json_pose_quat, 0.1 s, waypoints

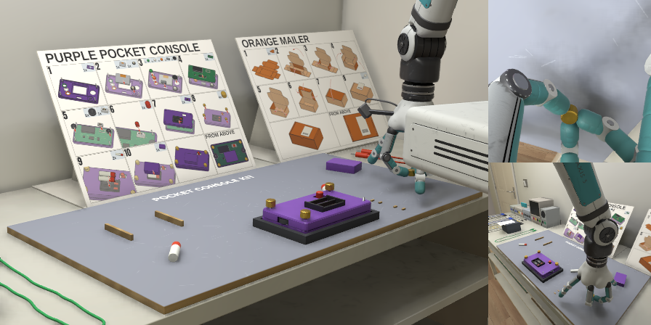R 499 -91 38, 0 0 -100, -22 -97 0, 12, tips 0 -14 132, 105 -34 136, 8 12 132, -8 12 132, -101 -33 138. Base. Camera -617 859 424, 86 -45 -25, -46 -89 2
{"arm": {"position": [0.499, -0.091, 0.038], "rotation": [0.002, -0.994, 0.113, -0.001], "gripper": 0.012, "thumb": [0.000, -0.014, 0.132], "index": [0.105, -0.034, 0.136], "middle": [0.008, 0.012, 0.132], "ring": [-0.008, 0.012, 0.132], "little": [-0.101, -0.033, 0.138]}, "base": [0.000, 0.000, 0.000]}

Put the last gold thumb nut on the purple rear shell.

{"arm": {"position": [0.443, 0.007, 0.056], "rotation": [0.002, -0.993, 0.117, 0.000], "gripper": 0.009, "thumb": [0.000, -0.012, 0.131], "index": [0.101, -0.033, 0.138], "middle": [0.008, 0.010, 0.131], "ring": [-0.008, 0.010, 0.131], "little": [-0.100, -0.032, 0.140]}}
